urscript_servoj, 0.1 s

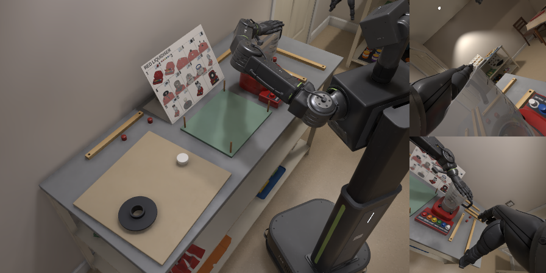R joints 145 52 -110 114 106 -71 41, 441 -152 1288, 1 0 -100, 94 35 1, 81, tips 13 -10 103, 18 88 105, 3 90 105, -11 90 102, -24 88 86. L joints 105 28 -121 66 0 41 96, 631 44 1108, 14 -43 -89, -23 86 -46, 22, tips 37 -90 63, 22 -121 81, 3 -129 86, -15 -121 82, -33 -103 72. Torso joints 764. Base. Camera -587 881 2051, 62 -26 -74, -40 -92 -1
servoj([2.5376, 0.8996, -1.9175, 1.9847, 1.8549, -1.2429, 0.7218]) # right
rq_move(0) # right
set_thumb([0.013, -0.010, 0.103]) # right
set_index([0.018, 0.088, 0.105]) # right
set_middle([0.003, 0.090, 0.105]) # right
set_ring([-0.011, 0.090, 0.102]) # right
set_little([-0.024, 0.088, 0.086]) # right
servoj([1.8349, 0.4867, -2.1049, 1.1591, -0.0041, 0.7075, 1.6760]) # left
rq_move(185) # left
set_thumb([0.037, -0.090, 0.063]) # left
set_index([0.022, -0.121, 0.081]) # left
set_middle([0.003, -0.129, 0.086]) # left
set_ring([-0.015, -0.121, 0.082]) # left
set_little([-0.033, -0.103, 0.072]) # left
set_torso([0.764])
set_base([0.000, 0.000, 0.0000])

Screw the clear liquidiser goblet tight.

servoj([2.5314, 0.8954, -1.9188, 1.9712, 1.8569, -1.2418, 0.7119]) # right
set_index([0.018, 0.089, 0.105]) # right
servoj([1.7138, 0.3718, -2.0423, 0.8622, -0.0041, 1.0525, 1.5585]) # left
rq_move(164) # left
set_thumb([0.045, -0.083, 0.069]) # left
set_index([0.023, -0.121, 0.080]) # left
set_middle([0.003, -0.128, 0.086]) # left
set_ring([-0.015, -0.122, 0.082]) # left
set_little([-0.033, -0.102, 0.072]) # left
set_torso([0.763])
set_base([0.000, 0.000, -0.0007])
